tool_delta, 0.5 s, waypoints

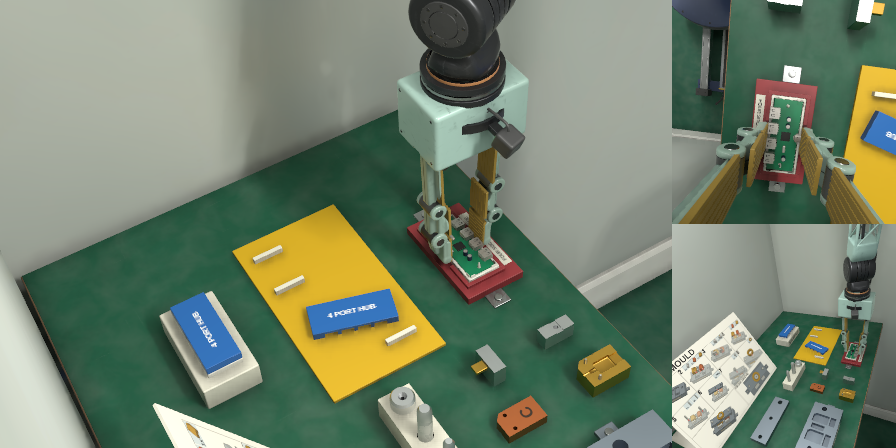R 72 951 860, -1 100 0, -88 -1 -48, 43. Camera 996, -6 73 68, 100 8 0

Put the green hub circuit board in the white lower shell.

R500500501500500500513
